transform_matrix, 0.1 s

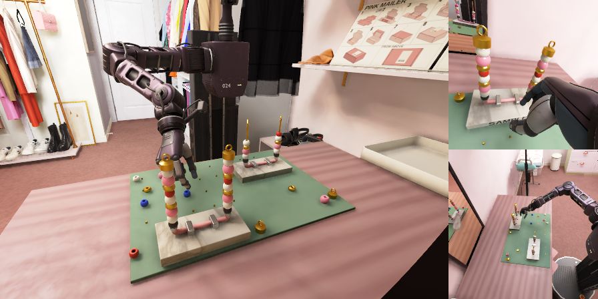R 582 -331 109, 25 33 -91, 80 -60 0, 18, tips 13 18 105, 13 61 106, 5 36 62, -8 34 55, -18 33 50. Base. Camera 992 -435 370, -83 38 -41, 41 91 1
matrix: 0.551 0.797 0.248 0.582 0.723 -0.605 0.334 -0.331 0.416 -0.005 -0.909 0.109; gripper: 0.018; thumb: 0.013 0.018 0.105; index: 0.013 0.061 0.106; middle: 0.005 0.036 0.062; ring: -0.008 0.034 0.055; little: -0.018 0.033 0.050
base: 0.000 0.000 0.000

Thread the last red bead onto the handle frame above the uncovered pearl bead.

matrix: 0.637 0.711 0.297 0.594 0.645 -0.703 0.299 -0.383 0.422 0.001 -0.907 0.087; little: -0.017 0.033 0.049
